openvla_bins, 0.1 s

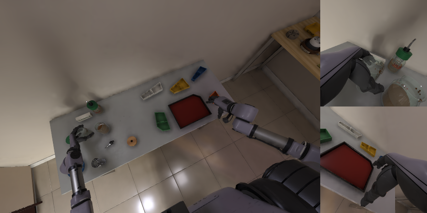R 334 16 796, 0 36 93, -43 -84 33, 96, tips 15 -12 123, 26 105 124, 5 106 125, -16 106 122, -40 102 103. L -474 155 825, 39 -43 81, 87 46 -17, 73, tips 15 -3 124, 24 -90 125, 5 -91 125, -15 -94 122, -37 -90 109. Base. Camera 895, 0 -36 -93

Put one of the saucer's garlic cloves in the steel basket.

128 128 128 128 128 128 255 128 128 128 128 128 128 128 128 128 128 128 128 128 128 128 125 133 123 128 128 128 201 128 128 128 128 128 128 128 128 128 128 128 128 128 128 128 128 128 128
